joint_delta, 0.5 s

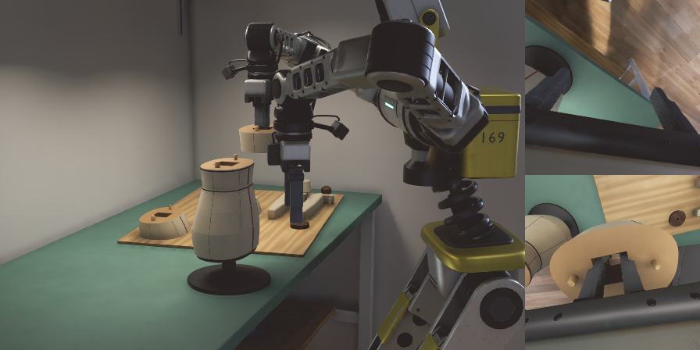R joints 113 49 -91 118 -68 98 89, 358 -172 273, 0 0 -100, -32 -95 0, 22. L joints 132 54 -125 132 -71 76 -112, 320 200 199, 0 0 -100, 0 100 0, 110. Torso joints 379. Base. Camera 428 1486 524, -4 -98 -20, -100 4 0

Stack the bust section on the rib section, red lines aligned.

R513291496320520489563506 L499500500500499499500500 B500500500
